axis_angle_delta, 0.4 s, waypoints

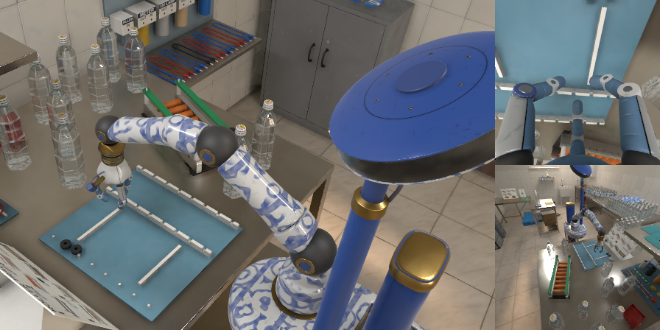R 642 83 119, 1 0 -100, 92 -40 1, 45, tips 0 -30 147, 27 14 146, -26 15 147. Base. Camera -194 777 1200, 39 -65 -66, -81 -58 9

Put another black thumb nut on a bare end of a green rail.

position: 0.8 11.0 -3.4; rotation: -0.01 0.00 1.00 37.3; gripper: 4.5; thumb: 0.0 0.0 0.0; index: 0.0 0.0 0.0; middle: 0.0 0.0 0.0
base: 0.0 0.0 0.0
